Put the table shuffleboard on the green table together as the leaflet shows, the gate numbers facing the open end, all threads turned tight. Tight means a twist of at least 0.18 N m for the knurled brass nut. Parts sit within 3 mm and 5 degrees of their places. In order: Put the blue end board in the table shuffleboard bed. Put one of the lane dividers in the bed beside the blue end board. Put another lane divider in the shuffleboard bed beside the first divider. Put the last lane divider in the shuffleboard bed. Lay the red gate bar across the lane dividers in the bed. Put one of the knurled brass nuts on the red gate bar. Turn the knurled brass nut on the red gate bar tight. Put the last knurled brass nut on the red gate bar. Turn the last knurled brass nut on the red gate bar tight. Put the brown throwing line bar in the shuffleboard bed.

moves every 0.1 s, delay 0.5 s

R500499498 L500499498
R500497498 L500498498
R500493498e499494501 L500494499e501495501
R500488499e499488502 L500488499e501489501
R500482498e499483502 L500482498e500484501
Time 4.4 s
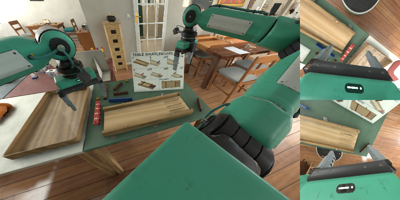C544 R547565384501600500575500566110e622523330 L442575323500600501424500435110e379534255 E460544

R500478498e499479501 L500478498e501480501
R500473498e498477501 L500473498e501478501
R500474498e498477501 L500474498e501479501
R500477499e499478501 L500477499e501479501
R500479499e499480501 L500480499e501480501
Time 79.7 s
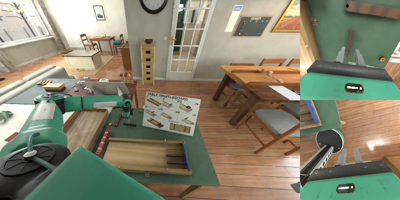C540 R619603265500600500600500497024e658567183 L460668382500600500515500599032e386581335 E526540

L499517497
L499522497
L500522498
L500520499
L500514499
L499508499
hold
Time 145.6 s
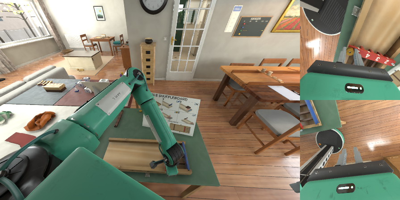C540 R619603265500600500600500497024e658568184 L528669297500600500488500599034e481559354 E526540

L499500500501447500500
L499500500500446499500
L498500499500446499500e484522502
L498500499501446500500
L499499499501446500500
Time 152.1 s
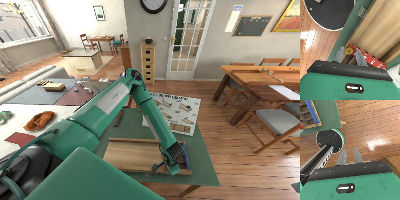C540 R619602265500600500600500497024e658567184 L528668297500600500467500594040e479560355 E526540

L498500499e473535506
Le473539503
Le474539500
Le475540497
Le476539495
L499500499500500500500e478539492
Le480536491
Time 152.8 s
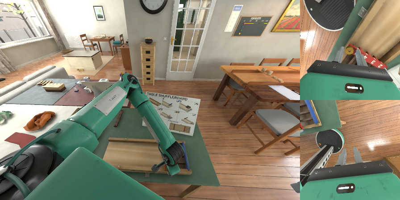C540 R619602265500600500600500497024e658567184 L528668297500600500467500594040e472569356 E526540

Le488523493
hold
hold
hold
L498493500
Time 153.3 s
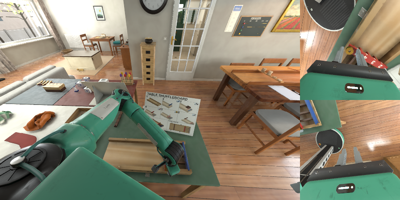C540 R619603265500600500600500497024e658567183 L528669297500600500467500594040e459591354 E526540

L498486500500500500508
L498479501
L497472505
L493466515
L489462524
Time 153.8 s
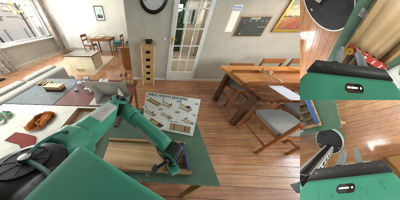C540 R619603265500600500600500497024e658567183 L528669297500600500467500594040e456596353 E526540

L486461531
L484462535
L484464537500497500500
L484465538500493500500
L484468539500487500500
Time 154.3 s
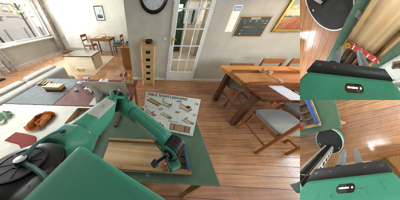C540 R619603265500600500600500497024e658567183 L526654301500600500467499594048e450585357 E526540

L483469540500483500500
L482471541500480500500
L481473543500478500500
L481475544500478500500
L482476545500477500500
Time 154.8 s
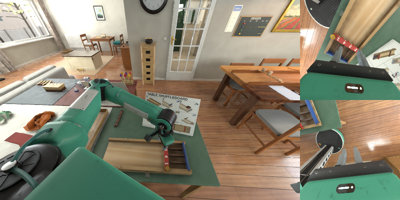C540 R619603265500600500600500497024e658567183 L519636319500600500462500593048e435573358 E526540

L482478545500476500500
L481480546501475501500
L480483548501474501500
L480487547500474500500
L481490548501474500500e492495496
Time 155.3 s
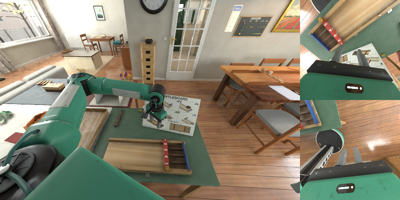C540 R619603265500600500600500497024e658567183 L509619345500600500428500569048e414563354 E526540

L481494548501474500500e496494498
L481499549501474500500
L480505549501474500500
L481512548501474500500
L482518546501474501500
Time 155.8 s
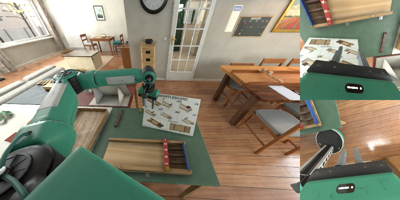C540 R619603265500600500600500497024e658567183 L498611371500600499404500527048e407560351 E526540

L483526543501474501500
L486532538501475500500
L487539533501475500500
L489543528501476500500
L492547522501477500500
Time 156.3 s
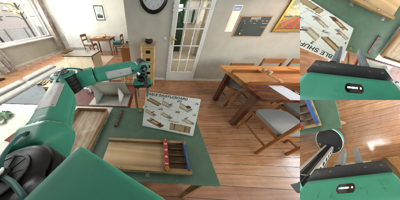C540 R619602265500600500600500497024e658567183 L489612395500600500401500483048e407560351 E526540

L494549517501478500500
L495552512501479501500
L497552508501480501500
L499549504501483500500
L500544501501486500500e515518500
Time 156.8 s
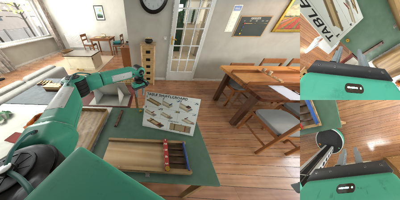C540 R619602265500600500600500497024e658567183 L481633417500600499424499436048e414569353 E526540

L494545499500491504500
L491544501
L488542502
L486540501498498512500
R498500506 L499505505499500501500
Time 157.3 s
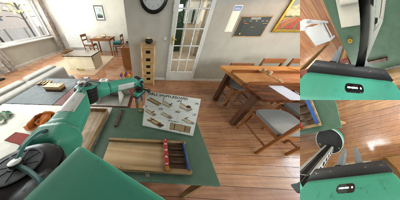C540 R619602265500600501600500497024e658567184 L481655424505600500451502413048e420579355 E526540

hold
hold
L497510495
hold
hold
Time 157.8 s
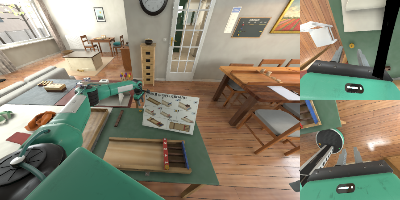C540 R619603267500600501600500497024e658568187 L482658426514599502455508411048e417581355 E526540

L496510499
L496509499
L496509498
L496508498
L496507498
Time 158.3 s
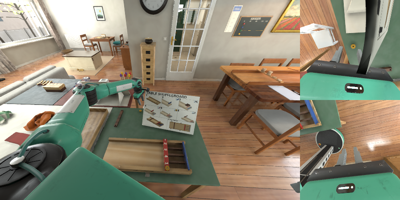C540 R619603266500600501600500497024e658568184 L483656426515599502455509411048e418580354 E526540

L497507498
L497506498
hold
L498505497
L498505496
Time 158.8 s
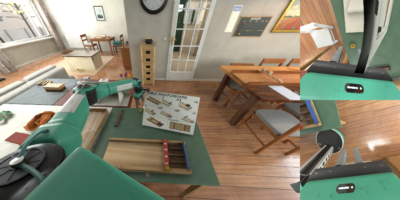C540 R619603265500600500600500497024e658568184 L483655425514599502455508411048e418580354 E526540

L497505495
L496504493
L496504492
L496503492
L496502492
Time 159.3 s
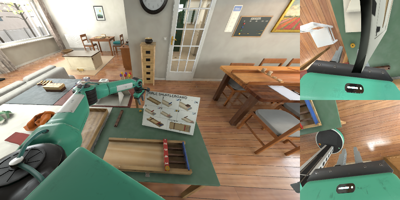C540 R619603265500600500600500497024e658568184 L483655425513599502455508411048e418579353 E526540

L496500493
L496499492499501502500
L494495493500501504500
L492490495500501505500
L491486498499501506500
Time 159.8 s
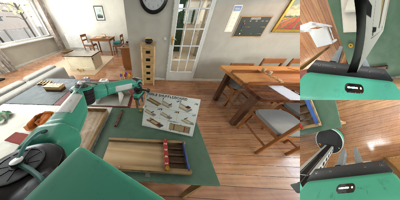C540 R619603265500600500600500497024e658567183 L482655421512599502455507411048e414579352 E526540

L491486498499501506500
L492487498500500506500
L492490498500500505500
L495493498499500503500
hold
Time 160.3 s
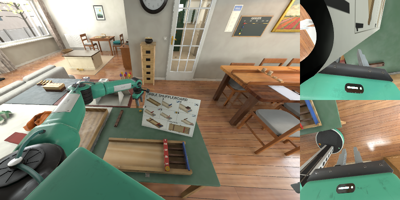C540 R619602265500600500600500497024e658567183 L479652419506600501455503411048e413576352 E526540

hold
hold
L499499499
hold
hold
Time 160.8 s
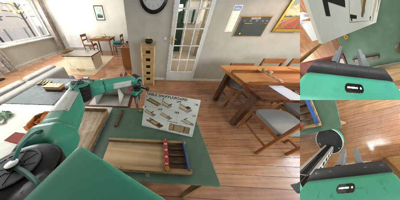C540 R619602265500600500600500497024e658567183 L475647418498600499454498411048e413573352 E526540

hold
hold
L500499499
L501499498
hold
L500499499
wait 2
L494496500500497499500
L488492500499493497500
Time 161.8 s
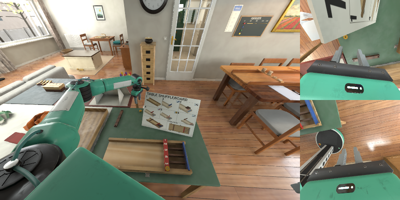C540 R619603265500600500600500497024e658567183 L476647418498600499454498411048e413573352 E526540

L477488502498487494500
R499499499 L469488503497480490500
L479504505497474487500
L496523506497471486500
L516535505499470486500
L528537504501471486500e503519497
L532536501502477489500
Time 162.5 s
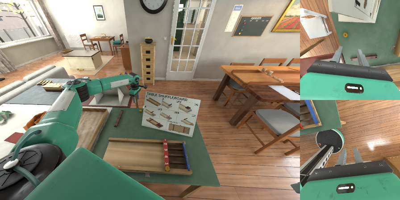C540 R619603265500600500600500497024e658567183 L469643419504600497468499405048e405572349 E526540

L527533499502485493500
L516525498502492496500
L506516499
L501507500
L500502499
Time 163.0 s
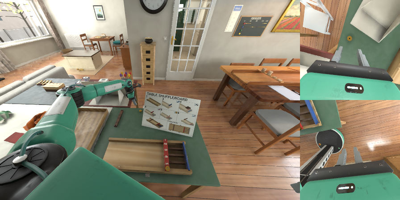C540 R619603265500600500600500497024e658567183 L473658422530595504520498402048e404582346 E526540

hold
hold
hold
L499505501
L499512502
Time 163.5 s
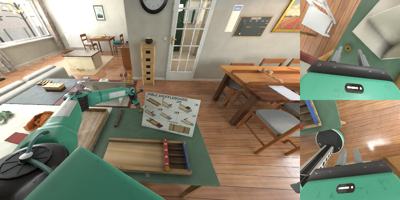C540 R619603265500600500600500497024e658567183 L479668422534593509530498405048e407586346 E526540

L499519501
L499524501
L499525500
L499522499
L499516499
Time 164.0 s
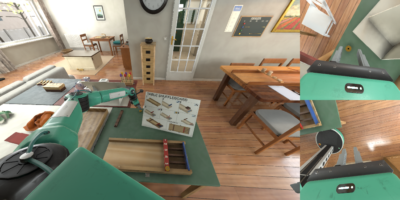C540 R619603265500600500600500497024e658567183 L479671423534593509530498405048e408588347 E526540

L500509499
L500503499
hold
hold
L500502499500500500460
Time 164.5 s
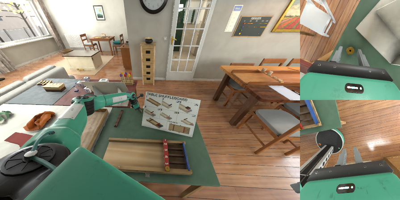C540 R619603265500600500600500497024e658567183 L479683423534593509530498405048e413594346 E526540

L500502499500500500460
L500502498499501500460
L501502496499501500475
hold
hold
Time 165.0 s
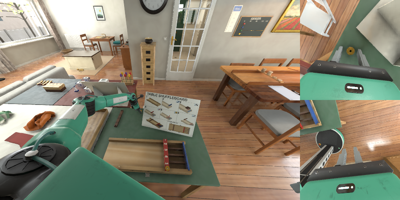C540 R619603265500600500600500497024e658568183 L479684424534593510530499405044e413594347 E526540

L501496497
L500489497
L498479498500497499500
L494473495500494499500
L486468486500488500500
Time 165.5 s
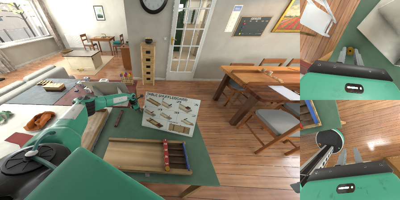C540 R619603265500600500600500497024e658567183 L479684424534593510530500405025e413594347 E526540

L480467476500481500500
L481469467500475500500
L486471461499473500500
L495475457499471500500
L503478455499470500500
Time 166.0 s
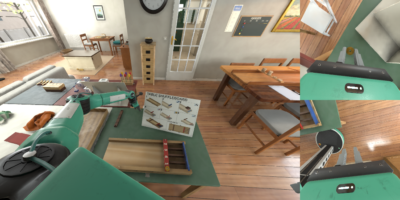C540 R619603265500600500600500497024e658567183 L477675422534593512536499407025e408590346 E526540

L511482454500469501500
L517484455500469501500
L523487456500470500500e512503509
L527490457500472500500
L530492459500474501500
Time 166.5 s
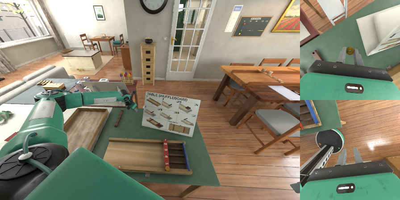C540 R619603265500600500600500497024e659567183 L471659402525593526576498435025e387578336 E526540

L533493461499478501500
L536495462499486500500
L537497464500495500500e538512518
L539498464
L540499466
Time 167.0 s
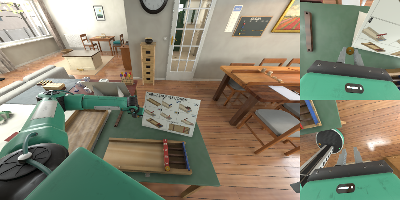C540 R619603265500600500600500497024e658568183 L484652377506593536599498489025e391580339 E526540

L542501466500500500500
L541503469
L542507470e551518507
L540510472e550516504
L534516477e542516500
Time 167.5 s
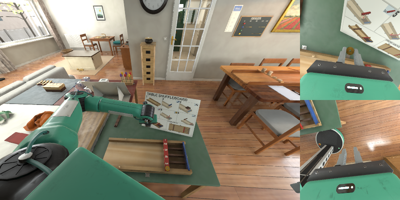C540 R619603265500600500600500497024e658567183 L505650357501593536600498501025e412588349 E526540

L525522483
L513519491
L503513497
L498508499
hold
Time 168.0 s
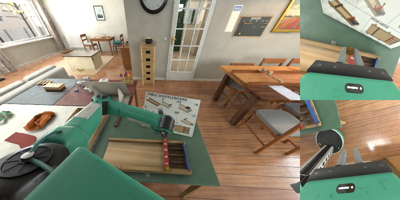C540 R619603265500600500600500497024e658567183 L525654343501593536600499502025e433596352 E526540

hold
hold
hold
L499499500
hold
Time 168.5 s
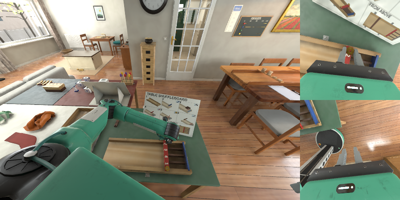C540 R619603265500600500600500497024e658567183 L530663340501593536600498502025e442602350 E526540

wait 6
L498502500
L498504501
L498505501
L498504500
L498502500
hold
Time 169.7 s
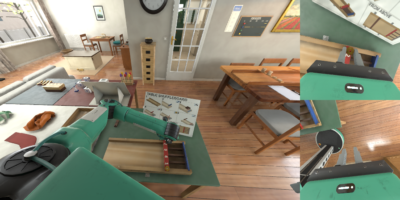C540 R619603265500600500600500497024e658567183 L530663340501593536600498502025e442602350 E526540

hold
hold
hold
L500500500
L500501500
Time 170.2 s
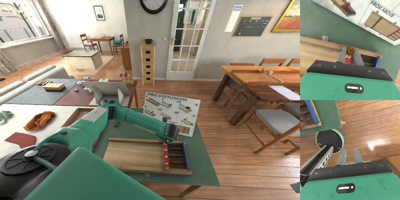C540 R619603265500600500600500497024e658567183 L530665341501593536600498502025e441603350 E526540

L500502500
L499502500
L498502499
hold
L499502499
hold
L499503499
hold
